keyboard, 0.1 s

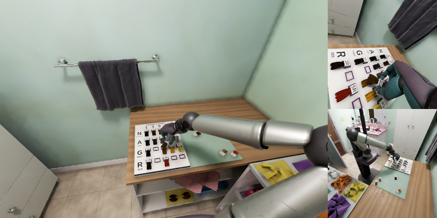R 20 552 440, 1 100 0, -72 1 69, 9, tips 15 30 124, 15 63 125, 6 45 62, -10 43 56, -22 42 51. Base. Camera 639, 0 61 80, 100 0 0

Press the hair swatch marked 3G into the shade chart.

> a12 f2 s2 q9 x9
